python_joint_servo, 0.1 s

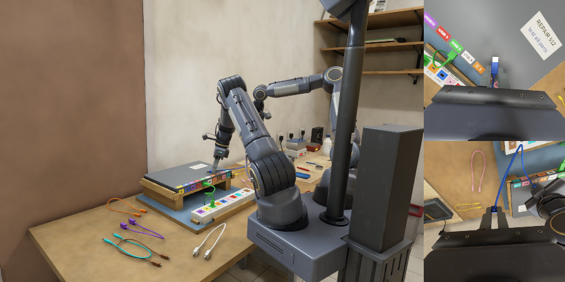R joints -4 28 27 89 -41 64 -143, 526 -91 295, 30 4 -95, -10 99 1, 12. L joints -22 50 -2 82 -39 58 99, 554 88 137, 15 22 -97, 82 -57 0, 14. Torso joints 585. Base. Camera -485 773 543, 82 -53 -21, -54 -84 2
right.servo_j([-0.073, 0.487, 0.477, 1.551, -0.712, 1.109, -2.498])
right.gripper.move(0.012)
left.servo_j([-0.384, 0.871, -0.033, 1.436, -0.677, 1.010, 1.724])
left.gripper.move(0.014)
torso.move(0.585)
base.move(0.000, 0.000, 0.000)

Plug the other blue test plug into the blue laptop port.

right.servo_j([-0.069, 0.470, 0.474, 1.635, -0.606, 1.058, -2.296])
right.gripper.move(0.000)
left.servo_j([-0.338, 0.802, -0.018, 1.467, -0.689, 1.006, 1.601])
left.gripper.move(0.000)
